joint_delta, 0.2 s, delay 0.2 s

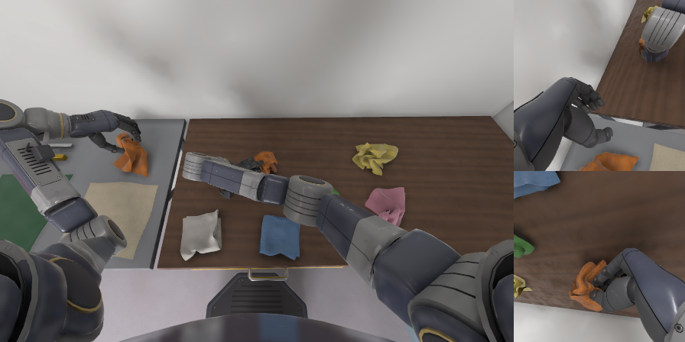R joints -30 53 -60 38 5 -102 -60, 509 -8 867, 54 -83 -10, -6 8 -99, 0, tips 15 34 124, 22 49 125, 5 49 126, -13 47 122, -28 49 110. L joints 45 43 -4 77 59 -109 -66, 495 372 1002, 15 -19 -97, -61 75 -25, 40, tips 15 -19 125, 21 -74 126, 4 -75 125, -12 -75 122, -28 -77 109. Torso joints 622. Base. Head 0 57. Camera 104 2 1470, 54 0 -84, 0 -100 0

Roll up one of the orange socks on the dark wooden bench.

R476507509464506513517500t505541479i496476488m500487492r500500500l500500500 L500500500500500500500499t500500500i500500500m500500500r500499500l500499500
